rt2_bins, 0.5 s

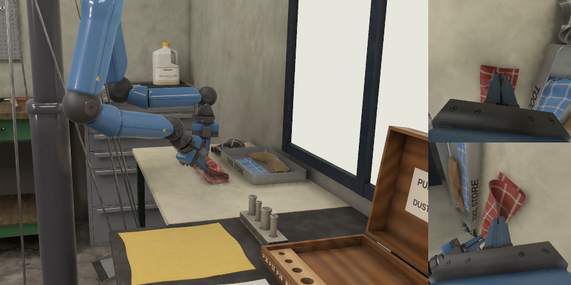R 371 -32 848, 58 41 -70, -57 -41 -71, 2. L 419 147 841, -4 0 -100, 99 -12 -4, 7. Base. Camera -31 -1522 1289, 27 93 -23, 96 -28 1

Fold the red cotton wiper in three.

0 128 105 127 127 133 168 255 131 129 132 128 145 128 242 128 128 128
